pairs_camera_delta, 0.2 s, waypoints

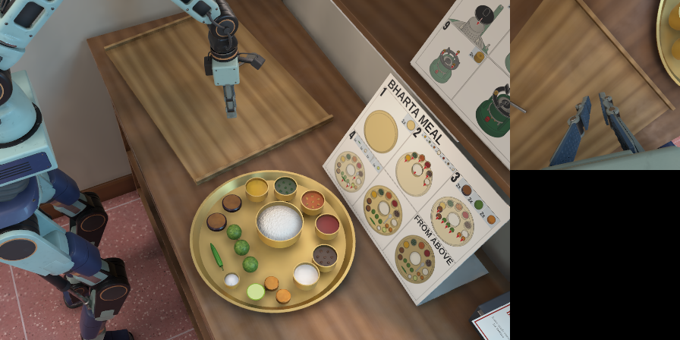R -62 -165 1494, 5 60 80, 5 79 -61, 22. Base. Camera 1151, -1 -62 -79

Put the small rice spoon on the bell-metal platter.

position x=+4 y=-39 z=+31 rotation rx=-0.1 ry=-6.3 rz=-7.2 | base forward=+0 left=+0 turn_left=+0.1
